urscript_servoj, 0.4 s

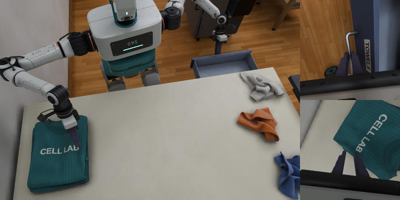R joints 123 78 -110 122 -100 84 119, 460 -381 951, 42 -12 -90, -89 -26 -38, 28. L joints 95 147 -122 102 -75 50 24, 96 595 697, 42 -8 -90, 89 -15 43, 12. Torso joints 279. Base. Camera 830 -144 1871, -44 14 -89, 34 94 -2
servoj([2.1493, 1.3597, -1.9202, 2.1229, -1.7381, 1.4618, 2.0845]) # right
rq_move(198) # right
servoj([1.6607, 2.5633, -2.1214, 1.7735, -1.3078, 0.8697, 0.4189]) # left
rq_move(232) # left
set_torso([0.279])
set_base([0.000, 0.000, 0.0000])

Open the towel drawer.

servoj([2.1493, 1.3607, -1.9203, 2.1241, -1.7385, 1.4620, 2.0850]) # right
servoj([1.6194, 2.5620, -2.1261, 1.7576, -1.2557, 0.8477, 0.3691]) # left
rq_move(251) # left
